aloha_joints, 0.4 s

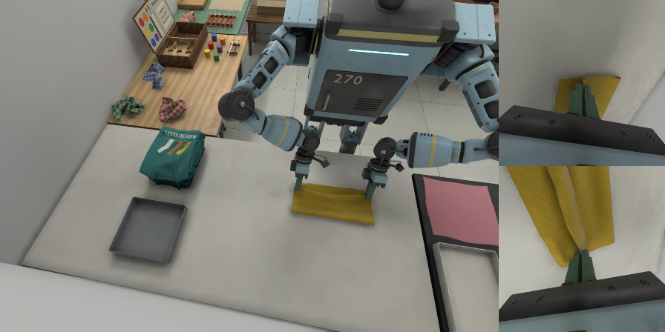R joints 88 32 -130 122 -159 72 28, 371 -157 832, 54 -1 -84, 84 0 54, 3. L joints 82 30 -123 121 22 -76 26, 356 124 827, 52 0 -86, 86 2 52, 3. Torso joints 512. Base. Camera 837 -239 1741, -50 -13 -86, -19 98 -3
[1.426, 0.515, -2.143, 2.112, 0.381, -1.325, 0.451, 0.03, 1.539, 0.552, -2.266, 2.126, -2.779, 1.250, 0.496, 0.03, 0.512, 0.000, 0.000, 0.000]

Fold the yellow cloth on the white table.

[1.416, 0.514, -2.148, 2.115, 0.366, -1.331, 0.459, 0.05, 1.531, 0.550, -2.267, 2.126, -2.782, 1.255, 0.500, 0.05, 0.512, 0.000, 0.000, 0.000]
